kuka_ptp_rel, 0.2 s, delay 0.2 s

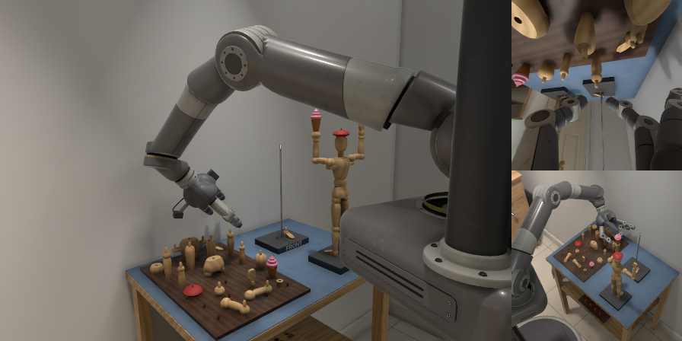R joints -42 63 -18 67 -49 86 15, 663 182 127, 7 -68 -73, 100 6 4, 32, tips 0 -29 175, 30 122 159, 0 27 178, -30 124 157. Torso joints 792. Camera -278 472 454, 91 -36 -19, -37 -93 -3

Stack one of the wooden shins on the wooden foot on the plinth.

PTP_REL {A1 -0.11, A2 0.16, A3 0.02, A4 -0.24, A5 -0.01, A6 0.20, A7 0.01}
GRIP(32.5)
